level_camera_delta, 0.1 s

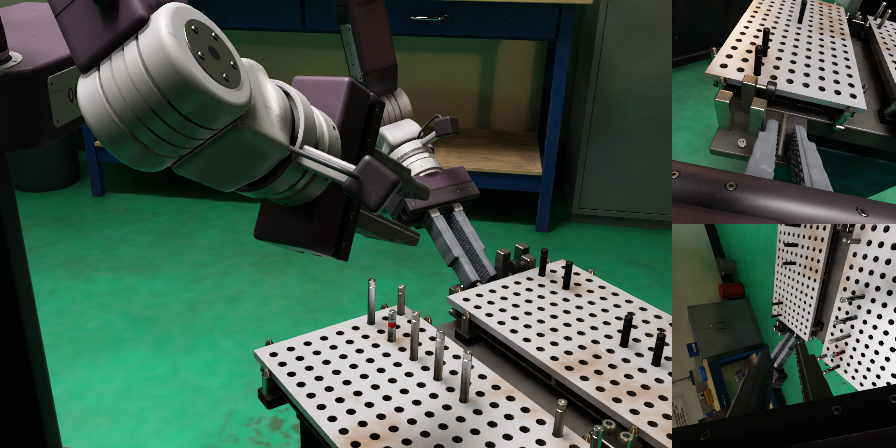R 54 234 547, 54 54 65, -24 84 -50, 26. L 173 437 823, 42 57 -70, -86 0 -51, 16. Camera 455, 0 41 91, 100 0 0

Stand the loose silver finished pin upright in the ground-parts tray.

R500500500 L500500500500500500488
